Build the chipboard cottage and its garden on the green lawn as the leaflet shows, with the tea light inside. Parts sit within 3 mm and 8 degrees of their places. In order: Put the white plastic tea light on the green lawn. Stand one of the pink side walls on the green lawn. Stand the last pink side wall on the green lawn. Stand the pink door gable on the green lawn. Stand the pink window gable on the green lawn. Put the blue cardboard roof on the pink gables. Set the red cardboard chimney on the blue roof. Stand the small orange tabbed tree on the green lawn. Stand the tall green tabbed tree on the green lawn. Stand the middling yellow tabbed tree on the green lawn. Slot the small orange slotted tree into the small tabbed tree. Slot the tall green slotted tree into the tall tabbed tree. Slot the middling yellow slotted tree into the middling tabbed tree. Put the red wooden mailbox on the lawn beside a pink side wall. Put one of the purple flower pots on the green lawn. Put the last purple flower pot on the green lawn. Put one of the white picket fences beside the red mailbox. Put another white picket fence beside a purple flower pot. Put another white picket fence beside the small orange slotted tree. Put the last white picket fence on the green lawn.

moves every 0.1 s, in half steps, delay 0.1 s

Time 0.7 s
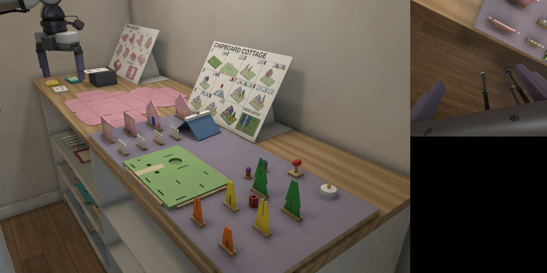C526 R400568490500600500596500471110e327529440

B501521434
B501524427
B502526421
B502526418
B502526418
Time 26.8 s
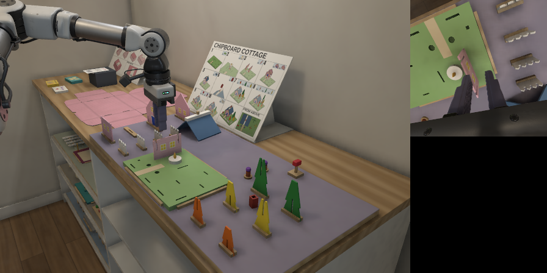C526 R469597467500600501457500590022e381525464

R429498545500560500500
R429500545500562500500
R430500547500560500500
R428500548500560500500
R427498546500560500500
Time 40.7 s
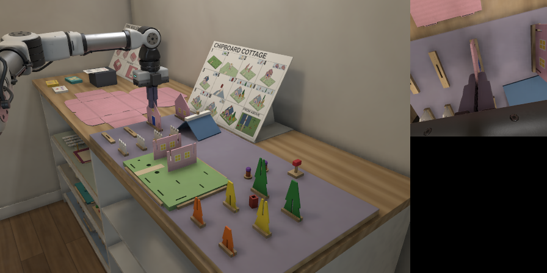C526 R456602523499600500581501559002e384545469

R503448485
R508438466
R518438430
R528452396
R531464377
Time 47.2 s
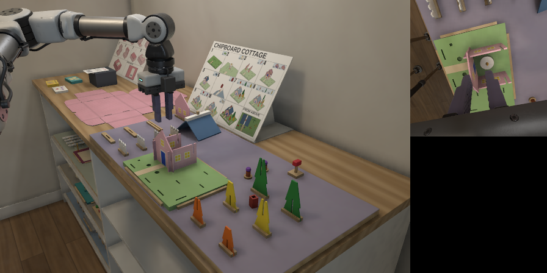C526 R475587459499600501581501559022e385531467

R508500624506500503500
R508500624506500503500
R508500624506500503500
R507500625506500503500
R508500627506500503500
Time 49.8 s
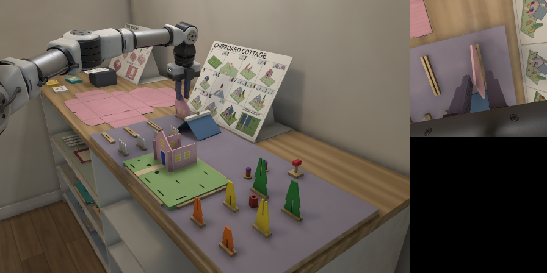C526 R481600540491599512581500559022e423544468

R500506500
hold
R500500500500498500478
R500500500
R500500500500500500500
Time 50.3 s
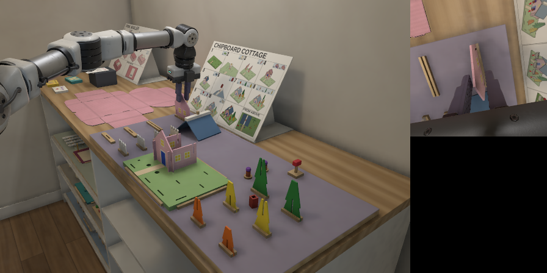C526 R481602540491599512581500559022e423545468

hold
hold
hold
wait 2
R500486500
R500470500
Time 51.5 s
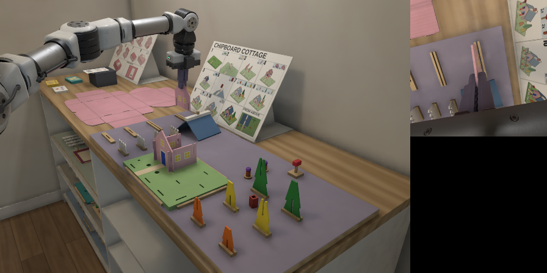C526 R481587537491599512581500559002e421537468

R513460373
R514472368
R514476368
R513478369
R514478368
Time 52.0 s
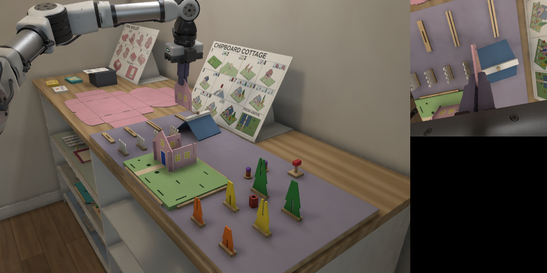C526 R484577507491599513581500559002e405528467

R514478368
R514478368
R514486368
R515496372
R511526402
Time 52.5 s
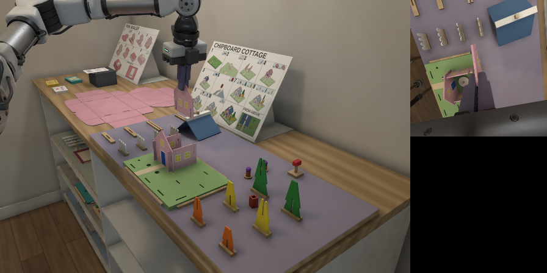C526 R487572474491599513581500559002e402521465

R507552439
R502558471
R503544489
R501522497
hold
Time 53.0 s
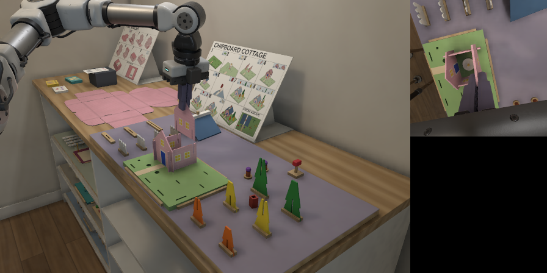C526 R488582460491599512581500559002e404523466

hold
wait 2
R500502500
R499504498
R499506498
R499508498
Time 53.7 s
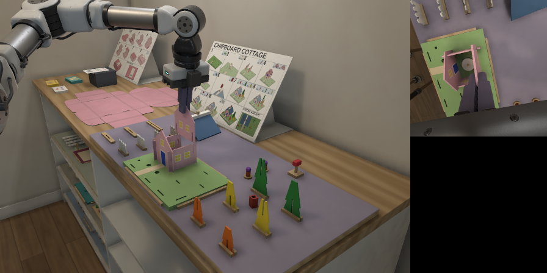C526 R488583459491599512581500559002e404524466

R500508500
R500508500
R500508500
R500508500
R500506500
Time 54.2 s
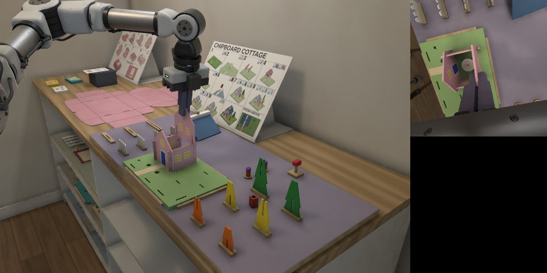C526 R488585459491599512581500559002e404525466

hold
hold
hold
R500510500
R502522499
R502532499
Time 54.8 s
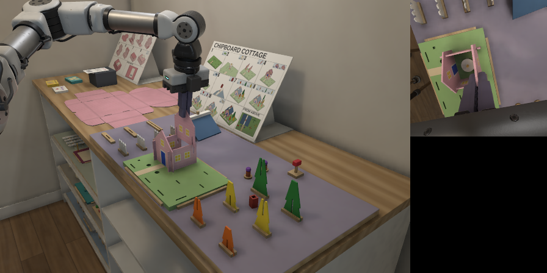C526 R488586459491599512581500559002e404526467

R500536500
R500538500e499526507
R500538500
R500534500
R500526500
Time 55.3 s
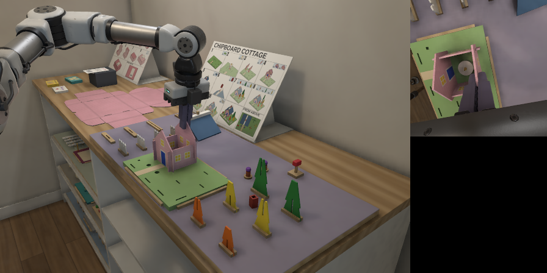C526 R488595459491599512581500559002e405531468

R500516500
R500510500
hold
hold
R500502500500500500512
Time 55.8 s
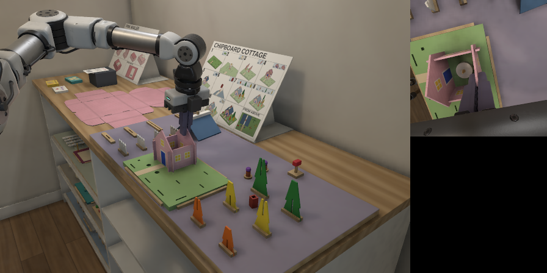C526 R488599459491599512581500559002e405532468

hold
hold
hold
hold
hold
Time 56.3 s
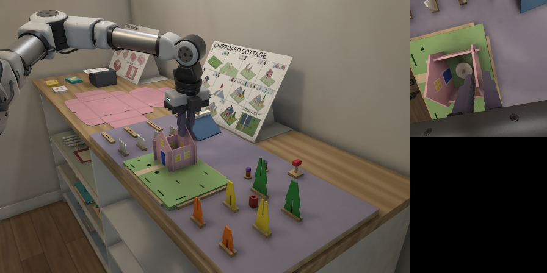C526 R488599459491599512581500559014e405533468

R500498500
R500488500
R500474500500500500522
R498454501
R500442504500498500500
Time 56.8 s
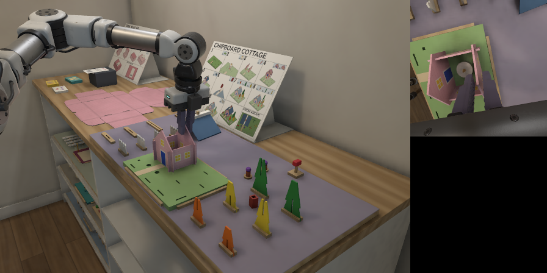C526 R488597459491599512581500559014e405531468

R502450520497482499500
R504470539497464499500
R506492554496450498500
R509504560498444497500
R507510561497442495500
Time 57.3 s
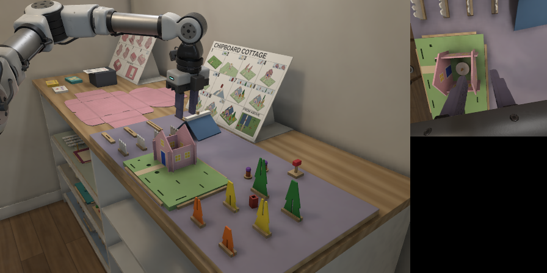C526 R489587466490599509567501574036e405527467

R507510561498442497500
R506510563500442496500
R510508561500442496500
R510508561501442493500
R510510561501442495500
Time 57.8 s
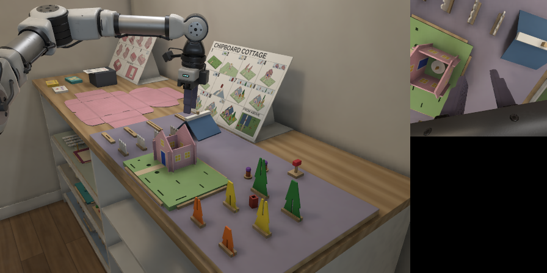C526 R491590481491600502522500597036e406530468

R507510565501442495500
R509510564501442495500
R508508562501442495500
R508508562502444496500
R509508564502444496500
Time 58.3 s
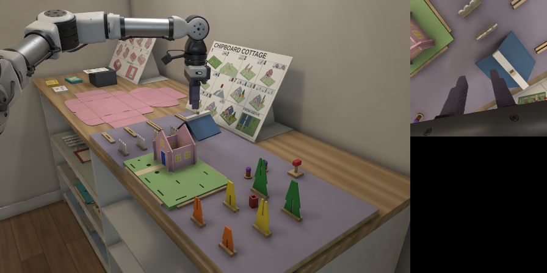C526 R494592497496600498472500596036e410533468

R508512562504444495500
R507520553504452495500
R505528541503462498500
R504530523502478499500
R500528509
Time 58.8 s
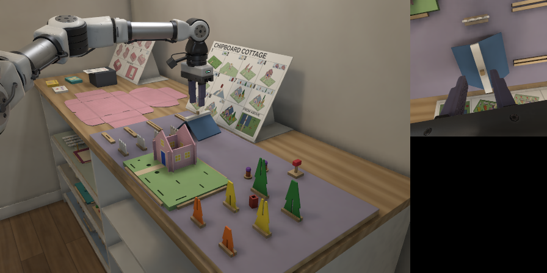C526 R495596511500600499434500575036e416536468

hold
R500506500
hold
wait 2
R500506500
R500514500
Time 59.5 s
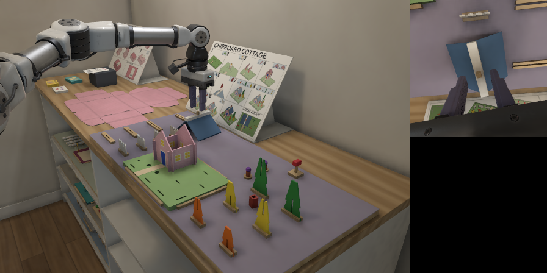C526 R496599512500600500431500573036e416538468

R500528500
R500534500
R500532500
R500522500501500497500
R500510500
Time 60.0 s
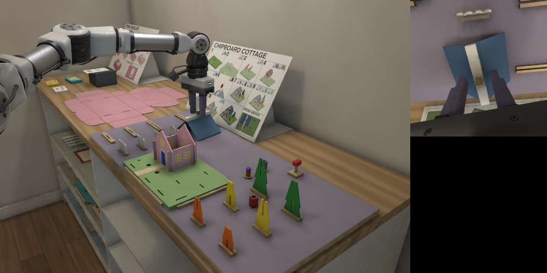C526 R496606512500600500431500573036e416541469

hold
hold
R500500500500500500476
hold
R500500500
hold
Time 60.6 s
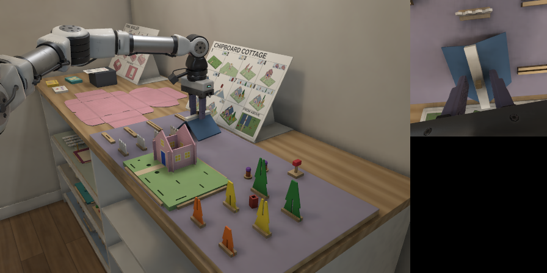C526 R496607512501600500431501573026e415542469

hold
R500500500500500500496
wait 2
R500488500
R500474500
R501446502
R499424498
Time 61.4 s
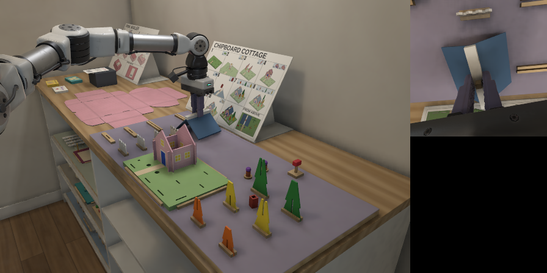C526 R496605512501600500431501573014e415540469

R496404484500502500500
R491398464
R485406437499504503500
R480424412498506501500
R475442395498508501500
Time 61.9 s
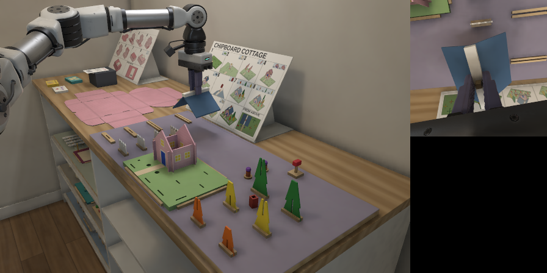C526 R494583505501600500432500574014e411528467

R472454390500506500500
R473462384498506501500e447470488
R474470381498508501500e454496496
R473476380498508501500e460502498
R472486382498508501500
